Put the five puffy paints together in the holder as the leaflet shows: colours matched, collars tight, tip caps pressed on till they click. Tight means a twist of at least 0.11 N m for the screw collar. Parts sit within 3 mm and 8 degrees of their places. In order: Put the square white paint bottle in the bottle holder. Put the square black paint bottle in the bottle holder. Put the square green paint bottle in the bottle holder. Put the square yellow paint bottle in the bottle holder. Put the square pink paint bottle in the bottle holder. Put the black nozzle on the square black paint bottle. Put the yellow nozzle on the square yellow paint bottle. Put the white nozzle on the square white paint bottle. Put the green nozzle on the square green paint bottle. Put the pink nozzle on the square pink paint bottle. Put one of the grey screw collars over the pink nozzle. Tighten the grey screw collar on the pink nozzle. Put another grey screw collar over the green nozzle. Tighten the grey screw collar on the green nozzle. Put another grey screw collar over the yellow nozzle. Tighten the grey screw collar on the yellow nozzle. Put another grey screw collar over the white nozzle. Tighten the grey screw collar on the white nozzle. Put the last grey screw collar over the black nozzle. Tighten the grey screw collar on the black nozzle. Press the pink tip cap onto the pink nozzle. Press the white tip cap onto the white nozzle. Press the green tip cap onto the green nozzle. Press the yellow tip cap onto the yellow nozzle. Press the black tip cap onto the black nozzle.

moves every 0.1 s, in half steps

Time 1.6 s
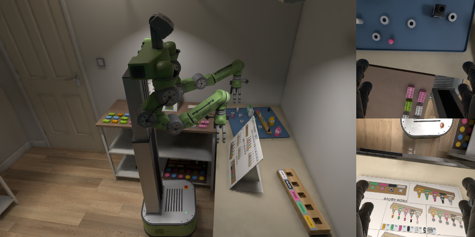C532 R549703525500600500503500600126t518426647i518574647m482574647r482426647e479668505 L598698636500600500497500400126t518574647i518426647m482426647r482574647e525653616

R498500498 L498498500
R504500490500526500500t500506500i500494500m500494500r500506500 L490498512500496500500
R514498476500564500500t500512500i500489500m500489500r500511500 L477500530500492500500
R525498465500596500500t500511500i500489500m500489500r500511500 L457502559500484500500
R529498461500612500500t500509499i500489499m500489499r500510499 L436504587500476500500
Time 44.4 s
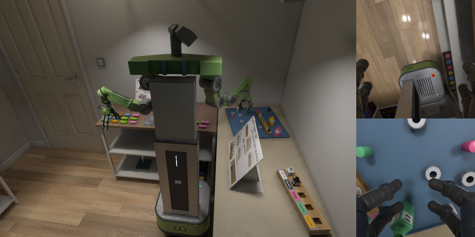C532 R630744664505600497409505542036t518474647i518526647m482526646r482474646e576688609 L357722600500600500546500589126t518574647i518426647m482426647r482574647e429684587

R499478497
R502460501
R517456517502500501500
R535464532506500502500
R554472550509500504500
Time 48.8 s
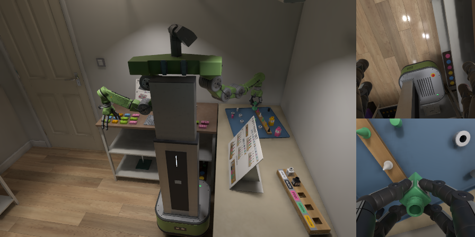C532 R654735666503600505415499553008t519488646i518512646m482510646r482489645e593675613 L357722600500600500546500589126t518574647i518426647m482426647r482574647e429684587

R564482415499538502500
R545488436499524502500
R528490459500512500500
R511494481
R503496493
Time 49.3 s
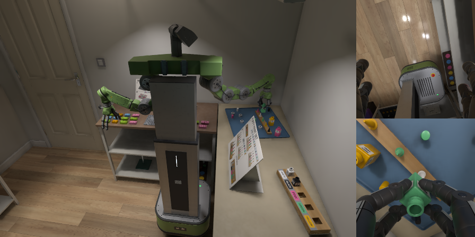C532 R665733651502600505427498568008t519488646i518512646m482510646r482489645e599674606 L357722600500600500546500589126t518574647i518426647m482426647r482574647e429684587

hold
hold
hold
B495500500
B487501500
B476502500
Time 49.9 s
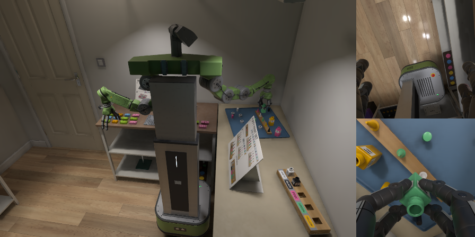C532 R665733650502600505427498568008t519488646i518512646m482510646r482489645e598674604 L357722599500600500546500589126t518574647i518426647m482426647r482574647e428684585

B467503500
B458504500
B450505500
B442505499
B437505499
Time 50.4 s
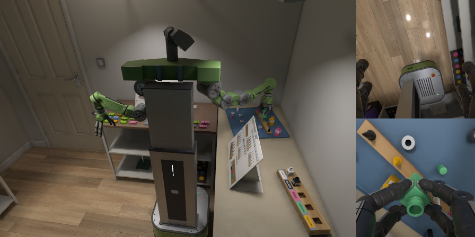C532 R658732627502600505427498568008t519488646i518512646m482510646r482489645e592674582 L351722576500600500546500589126t518574647i518426647m482426647r482574647e423684564

B433506500
B430506500
B427506500
B427506500
B428507500
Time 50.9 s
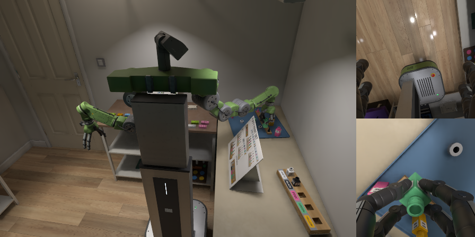C532 R649732592502600505427498568008t519488646i518512646m482510646r482489645e583674547 L342722541500600500546500589126t518574647i518426647m482426647r482574647e413684529

B431506499
B434506499
B440505500
B446505500
B454504500
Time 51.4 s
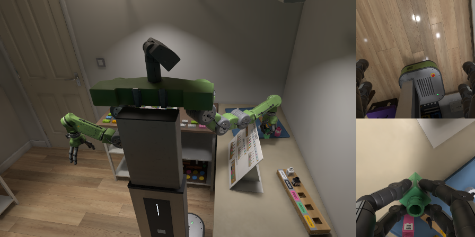C532 R641732560502600505427498568008t519488646i518512646m482510646r482489645e574674516 L333722510500600501546500589126t518574647i518426647m482426647r482574647e405684497

B462503500
B471502500
B480502500
hold
hold
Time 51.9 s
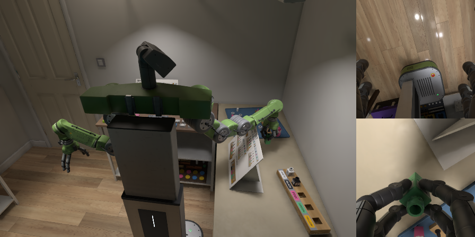C532 R637732547502600505427498568008t519488646i518512646m482510646r482489645e571674503 L329722496500600501546499589126t518574647i518426647m482426647r482574647e401684484

hold
hold
hold
hold
R498472493
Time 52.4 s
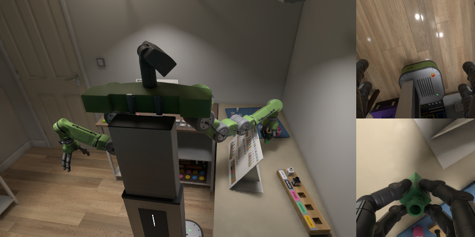C532 R637733548502600505427498568008t519488646i518512646m482510646r482489645e571674503 L330722497500600500546500589126t518574647i518426647m482426647r482574647e401684485

R499450491
R503428474
R508422445
R513434409
R514456377
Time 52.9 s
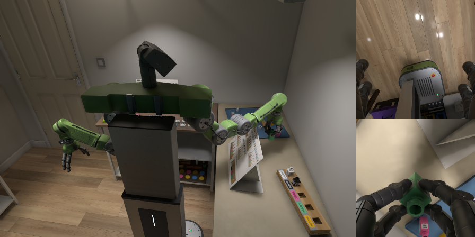C532 R639717538503600505427498568008t519488646i518512646m482510646r482489645e571671498 L329722498500600500546500589126t518574647i518426647m482426647r482574647e401684485

R514480360i501475488r501520491
R514492358497500501500
R512500359
R512502359
R513502357
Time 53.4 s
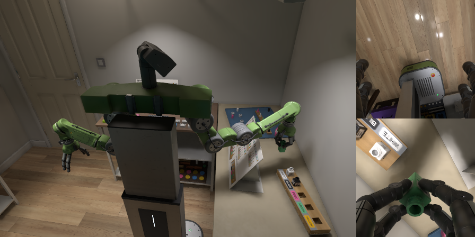C532 R642715503503600505427499568008t519488646i518512646m482510646r482488645e569674480 L330722497500600500546500589126t518574647i518426647m482426647r482574647e401684485

R513500357498500499500
R513500357
R515500358
R515500358
R513500362496502499500e513484443
